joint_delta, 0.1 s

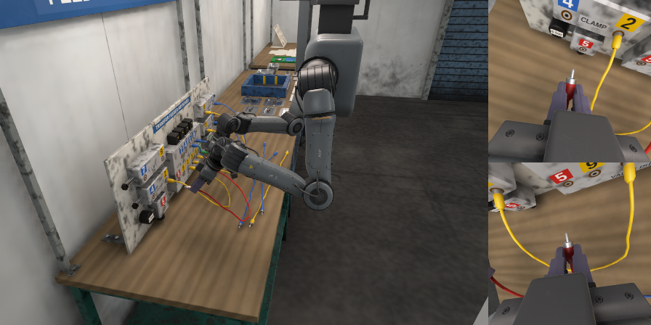R joints 14 -6 -43 96 -13 -81 62, 458 127 174, 38 29 -88, 0 -95 -31, 14. L joints -11 19 11 126 -56 -71 69, 446 312 196, 60 8 -80, 15 -99 1, 14. Torso joints 594. Base. Camera 32 1247 871, 20 -85 -49, -97 -22 -2

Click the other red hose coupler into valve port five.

R544488494420506523498486 L570473516383413555476486 B500500500
